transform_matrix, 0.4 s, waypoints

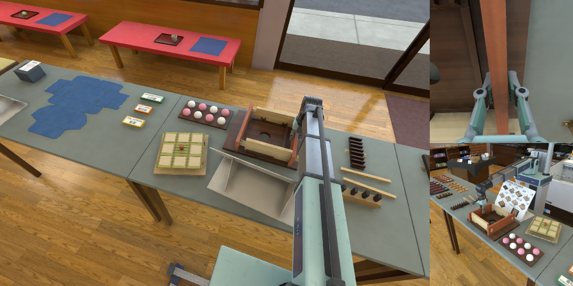R 785 30 59, 0 0 -100, -1 -100 0, 20. Base. Camera 25 195 886, 57 20 -79, 33 -94 0
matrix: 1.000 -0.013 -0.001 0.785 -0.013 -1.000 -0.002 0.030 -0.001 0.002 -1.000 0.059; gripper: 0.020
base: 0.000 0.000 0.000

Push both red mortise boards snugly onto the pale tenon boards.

matrix: 1.000 -0.019 -0.004 0.785 -0.019 -1.000 0.000 0.039 -0.004 0.000 -1.000 0.059; gripper: 0.000
